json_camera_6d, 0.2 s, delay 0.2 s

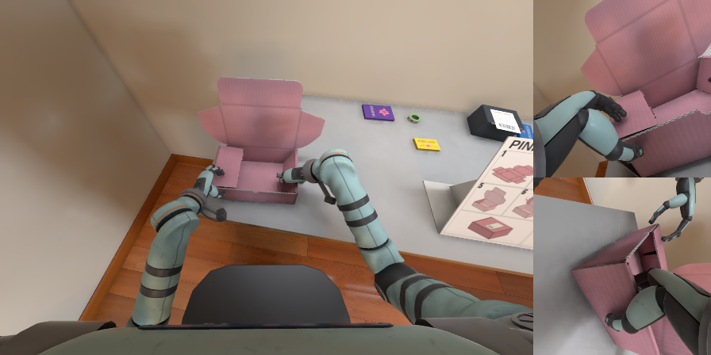R 84 8 633, 9 12 99, -99 -4 10, 31, tips 13 20 104, 18 65 105, 3 63 105. L -135 17 571, 30 13 94, 15 97 -18, 49, tips 12 -8 104, 18 -69 105, 4 -70 105. Base. Head 0 52. Camera 582, 0 -53 -85
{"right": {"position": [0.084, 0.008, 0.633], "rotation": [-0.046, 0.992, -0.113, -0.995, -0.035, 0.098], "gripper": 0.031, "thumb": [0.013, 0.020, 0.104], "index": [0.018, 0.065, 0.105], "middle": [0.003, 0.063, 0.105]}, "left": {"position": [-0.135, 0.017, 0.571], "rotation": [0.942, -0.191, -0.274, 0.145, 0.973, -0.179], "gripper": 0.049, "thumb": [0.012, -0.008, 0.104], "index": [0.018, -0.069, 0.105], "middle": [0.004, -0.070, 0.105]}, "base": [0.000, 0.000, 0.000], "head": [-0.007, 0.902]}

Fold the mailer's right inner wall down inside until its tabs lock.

{"right": {"position": [0.088, 0.007, 0.636], "rotation": [-0.061, 0.991, -0.115, -0.996, -0.054, 0.069], "gripper": 0.009, "thumb": [0.014, 0.030, 0.102], "index": [0.018, 0.057, 0.104], "middle": [0.003, 0.059, 0.104]}, "left": {"position": [-0.135, 0.021, 0.580], "rotation": [0.942, -0.202, -0.269, 0.148, 0.967, -0.206], "gripper": 0.045, "thumb": [0.012, -0.008, 0.104], "index": [0.017, -0.069, 0.105], "middle": [0.002, -0.063, 0.105]}, "base": [0.000, 0.000, 0.000], "head": [-0.007, 0.902]}
